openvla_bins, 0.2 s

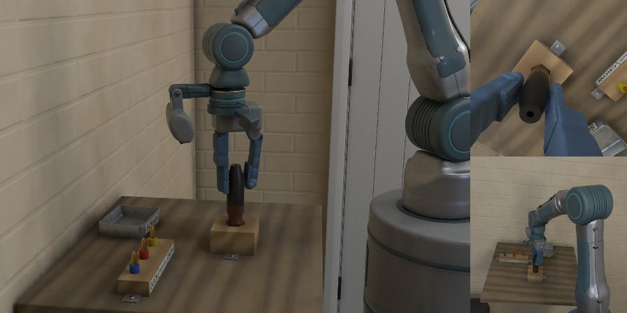R -14 51 1104, 0 97 26, -96 7 -26, 30. Camera 449, 0 -97 -25

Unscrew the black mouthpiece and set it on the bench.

131 129 124 128 40 104 0
